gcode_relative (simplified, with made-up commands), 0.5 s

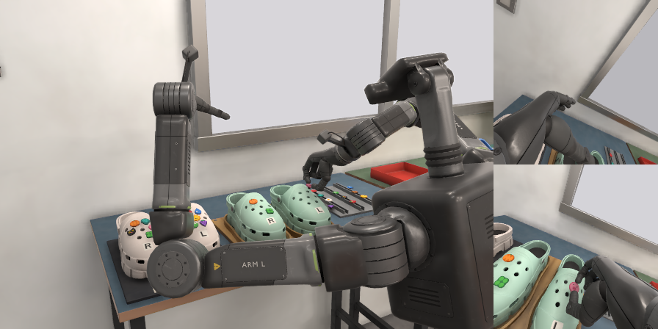R 474 -32 132, 25 23 -94, 94 -28 18, 7, tips 18 31 107, 18 61 108, 6 44 66, -10 41 59, -22 40 54. L 565 232 358, 21 -90 -38, -98 -21 -3, 96, tips 15 12 123, 21 -106 124, 4 -106 125, -13 -107 122, -28 -104 102. Base. Camera -279 761 509, 76 -58 -27, -61 -79 -3

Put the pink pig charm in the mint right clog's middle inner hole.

T1 G91 G1 X13.7 Y96.6 Z-8.5 A4.8 B-3.7 C-3.8 S3.4
T2 G91 G1 X0.2 Y0.6 Z-0.2
